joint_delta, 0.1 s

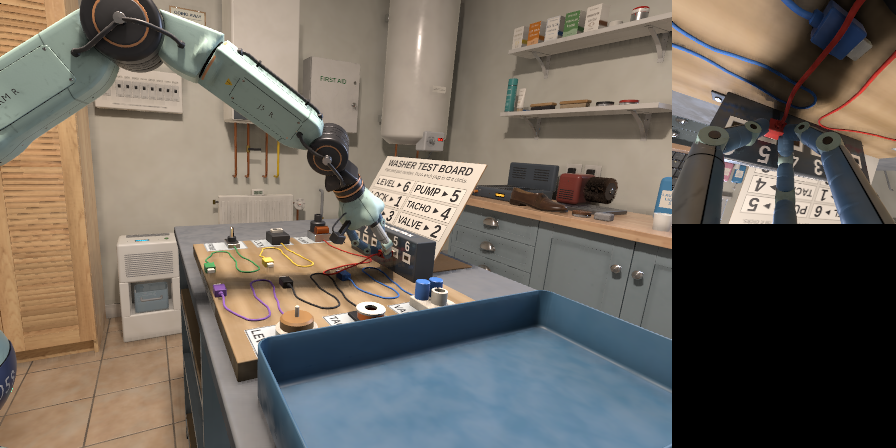R joints 8 34 79 32 26 -121, 699 -49 904, 57 13 -81, -2 99 15, 9, tips 0 -26 146, 8 2 146, -2 3 145. Torso joints 179. Base. Camera 278 -703 1116, 42 88 -21, 90 -42 5

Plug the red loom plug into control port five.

R498511480491505511520t500530484i465482467m529481467
